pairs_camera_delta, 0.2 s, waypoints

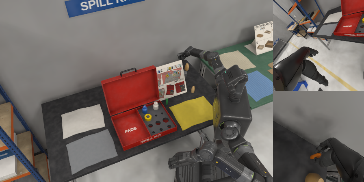R 452 -296 2262, 6 70 72, -30 -67 68, 12, tips 15 32 125, 24 58 126, 6 58 126, -10 40 66, -22 39 60. L 243 392 1206, 5 70 71, 98 10 -17, 96, tips 15 12 123, 21 -106 124, 4 -106 125, -13 -107 122, -28 -104 102. Base. Camera 1484, -5 -70 -71

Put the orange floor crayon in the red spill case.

R: position x=+0 y=-1 z=+0 rotation rx=-0.5 ry=-0.5 rz=+0.2 grip=-3 thumb thumb_x=+0 thumb_y=+3 thumb_z=-1 index index_x=+0 index_y=-1 index_z=+0 middle middle_x=+0 middle_y=-3 middle_z=-1 ring ring_x=+0 ring_y=+0 ring_z=+0 little little_x=+0 little_y=+0 little_z=+0 | L: position x=+0 y=+0 z=+0 rotation rx=+0.0 ry=+0.0 rz=-0.1 | base forward=+0 left=+0 turn_left=+0.0
